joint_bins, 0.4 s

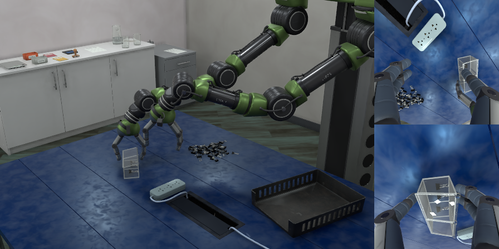R joints 2 52 35 -4 -45 -157, 824 -221 35, 7 18 -98, -95 32 -1, 71, tips 0 -44 146, 12 44 146, -12 44 146. L joints -18 49 62 12 -70 164, 758 -26 157, 3 -2 -100, 82 -57 4, 99, tips 0 59 146, 12 -58 147, -12 -58 147. Torso joints 445. Camera 1260 1281 817, -38 -84 -39, -91 42 -2

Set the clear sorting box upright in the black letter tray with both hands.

128 128 128 128 128 128 115 128 133 128 128 124 128 128 124 128 128 128 128 128 128 128 203 128 128 128 128 128 128 128 128 128 128
